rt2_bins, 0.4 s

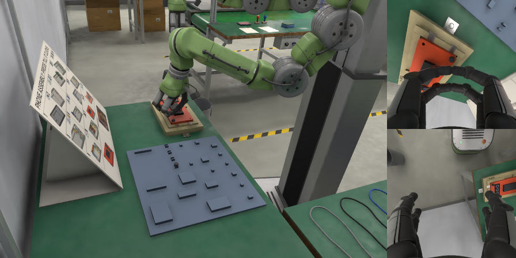R 473 -241 212, 0 0 -100, 0 100 0, 126, tips 18 -74 147, 18 74 147, -18 74 147, -18 -74 147. L 521 93 54, 19 -19 -96, 72 69 0, 0, tips 18 6 129, 18 -5 130, -18 -5 130, -18 6 130. Camera 558 938 537, -12 -83 -54, -99 12 5

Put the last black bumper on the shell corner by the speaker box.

0 128 128 128 128 128 128 0 128 128 128 128 128 128 128 128 128 128 128 128 128 128 128 128 128 128 254 128 131 129 128 124 130 128 124 130 128 132 130
